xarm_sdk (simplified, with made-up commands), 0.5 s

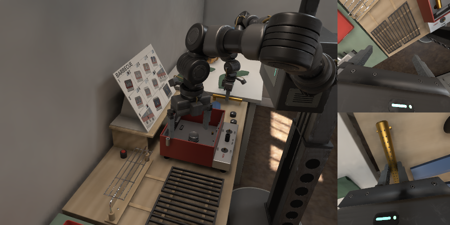R 229 -435 35, 0 1 -100, 23 97 1, 21. L 451 388 359, 0 0 -100, -87 -50 0, 110. Base. Camera 446 1085 859, 8 -84 -53, -99 -11 2
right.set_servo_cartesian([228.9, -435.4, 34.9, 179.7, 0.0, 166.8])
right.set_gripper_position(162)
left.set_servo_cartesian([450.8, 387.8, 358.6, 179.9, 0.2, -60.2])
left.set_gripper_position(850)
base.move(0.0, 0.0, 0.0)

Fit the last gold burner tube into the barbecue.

right.set_servo_cartesian([260.7, -394.6, 83.7, 180.0, 0.1, 190.3])
right.set_gripper_position(69)
left.set_servo_cartesian([450.7, 388.2, 358.5, 179.9, 0.1, -60.2])
base.move(-0.1, 0.0, 0.0)
